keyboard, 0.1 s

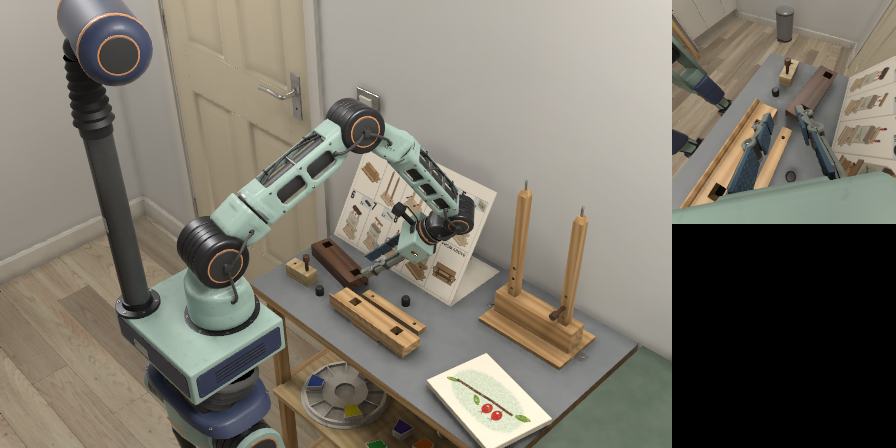R 36 1230 1546, -67 68 30, 21 -20 95, 40. Base. Camera 1350, -2 58 81, 100 4 0

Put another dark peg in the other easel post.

> a16 f2 w10 k1 e1 j4
